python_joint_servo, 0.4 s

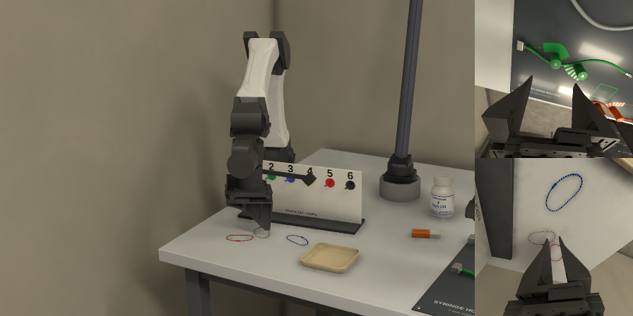R joints 11 10 113 57 95 72, 340 -217 35, 2 -8 -100, 88 48 -2, 19. L joints 1 23 78 77 89 -1, 399 292 111, 3 -2 -100, 2 100 -2, 75. Camera 1826 417 748, -86 -40 -33, -41 91 -4
right.servo_j([0.190, 0.174, 1.972, 0.994, 1.651, 1.259])
right.gripper.move(0.019)
left.servo_j([0.013, 0.407, 1.367, 1.340, 1.547, -0.011])
left.gripper.move(0.075)

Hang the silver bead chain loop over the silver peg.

right.servo_j([0.185, 0.186, 2.000, 0.957, 1.651, 1.252])
